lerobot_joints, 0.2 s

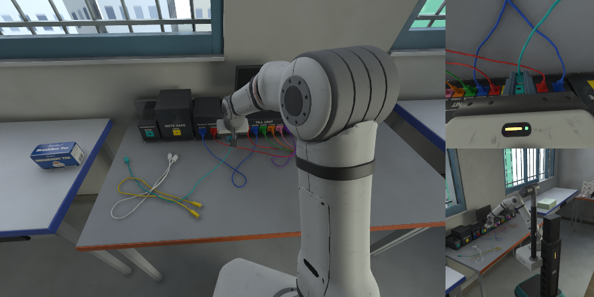R joints -34 25 105 -7 30 17, 557 316 68, 32 14 -94, -39 92 0, 16. Torso joints 391. Base. Head 17 46. Camera 1 174 603, 66 21 -72, 30 -95 0
{"j1.pos": -33.8, "j2.pos": 25.2, "j3.pos": 104.8, "j4.pos": -7.2, "j5.pos": 30.1, "j6.pos": 16.6, "grip.pos": 14, "t1.pos": 390.8, "forward.pos": 0.0, "left.pos": 0.0, "turn_left.pos": 0.0, "pan.pos": 17.4, "tilt.pos": 45.8}

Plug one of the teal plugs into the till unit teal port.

{"j1.pos": -33.0, "j2.pos": 28.0, "j3.pos": 102.1, "j4.pos": -7.7, "j5.pos": 30.0, "j6.pos": 17.6, "grip.pos": 0, "t1.pos": 390.8, "forward.pos": 0.1, "left.pos": 0.0, "turn_left.pos": 0.0, "pan.pos": 17.4, "tilt.pos": 45.8}
